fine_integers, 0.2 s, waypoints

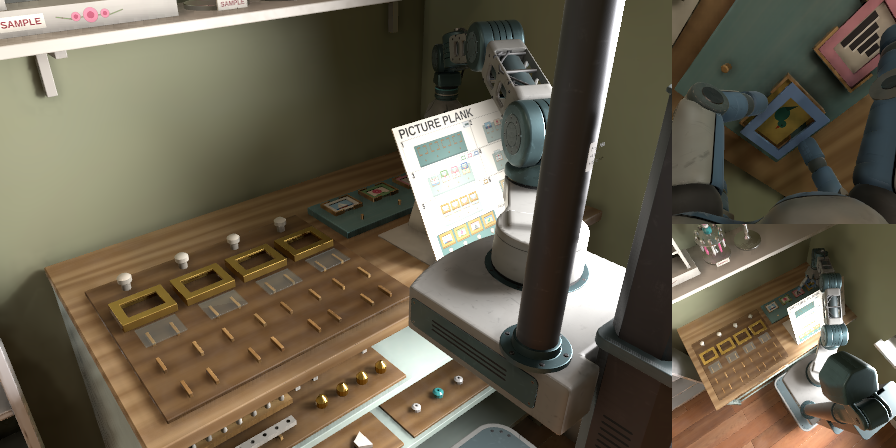R 623 -377 60, -1 1 -100, 100 0 -1, 51, tips 0 -35 157, 112 0 148, 0 35 157, -113 0 147. Base. Camera -375 694 645, 72 -51 -48, -59 -80 -4
62348,-37674,6038,-22107,-22135,-14,5139,0,-3491,15738,11213,0,14770,0,3548,15717,-11251,0,14743,0,0,0

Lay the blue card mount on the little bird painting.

62538,-38189,4974,-22167,-22190,14,3661,0,-3267,15672,11205,0,14777,0,3066,15566,-11242,0,14751,0,0,-2
